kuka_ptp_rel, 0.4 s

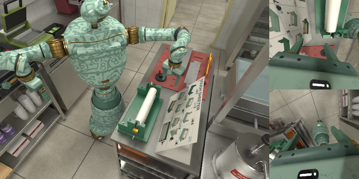R joints 121 77 -86 121 -126 142 -137, 359 -358 1140, 0 0 -100, -77 -64 0, 110. L joints 114 62 -90 104 147 -129 30, 458 335 1110, 0 0 -100, -86 -52 0, 71. Torso joints 321. Base. Camera 1009 -86 1780, -62 23 -75, 33 94 1

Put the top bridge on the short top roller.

L: PTP_REL {A1 0.68, A2 15.19, A3 0.47, A4 3.75, A5 0.78, A6 -4.68, A7 -5.02}
